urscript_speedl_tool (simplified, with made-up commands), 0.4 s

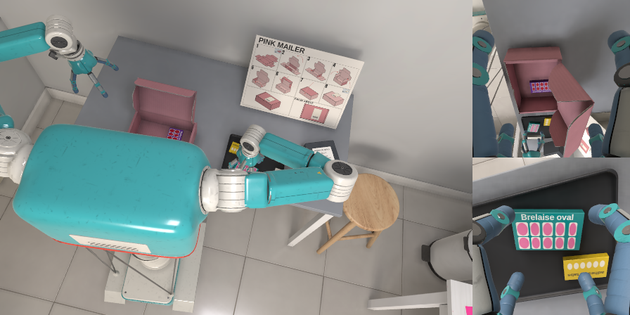R 158 1189 522, 0 100 1, -32 -1 95, 92, tips 0 -52 123, 54 0 123, 0 53 123, -53 0 123. L -359 972 710, 19 98 4, -53 7 84, 126, tips 0 72 123, 73 0 123, 0 -73 123, -73 0 123. Base. Camera 1256, 9 90 42, 99 -10 0

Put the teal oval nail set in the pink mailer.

right: speedl(in_tool([-0.009, 0.007, 0.042, 0.00, 0.00, 0.00]), a=5)
right: rq_move(72)
right: set_thumb([0.000, -0.008, 0.000])
right: set_index([0.010, 0.000, 0.000])
right: set_middle([0.000, 0.010, 0.000])
right: set_ring([-0.011, 0.000, 0.000])
left: speedl(in_tool([0.000, 0.000, 0.000, 0.00, 0.00, 0.00]), a=5)
left: rq_move(0)
left: set_thumb([0.000, 0.000, 0.000])
left: set_index([0.000, 0.000, 0.000])
left: set_middle([0.000, 0.000, 0.000])
left: set_ring([0.000, 0.000, 0.000])
set_base([0.000, 0.000, 0.000])
